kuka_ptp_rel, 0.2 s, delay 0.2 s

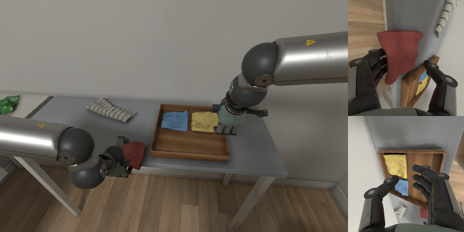R joints 125 29 -117 115 -65 -6 -6, 588 -124 150, 50 0 -87, -87 0 -50, 30, tips 0 -25 145, 23 22 147, 0 23 147, -23 23 147. L joints 103 52 -120 141 -64 -55 -10, 499 222 37, 71 0 -70, 70 0 71, 80, tips 0 49 145, 23 -47 146, 0 -48 147, -23 -47 146. Torso joints 618. Base. Camera 139 8 553, 75 7 -65, 9 -100 0

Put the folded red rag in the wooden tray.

R: GRIP(31.0)
L: PTP_REL {A1 0.23, A2 0.03, A3 -0.82, A4 0.06, A5 0.82, A6 -0.37, A7 -0.40}
L: GRIP(52.2)
L: SET_thumb({thumb_x 0.0, thumb_y -2.7, thumb_z 0.0})
L: SET_index({index_x 0.0, index_y 7.4, index_z 0.0})
L: SET_middle({middle_x 0.0, middle_y 6.4, middle_z 0.0})
L: SET_ring({ring_x 0.0, ring_y 7.4, ring_z 0.0})
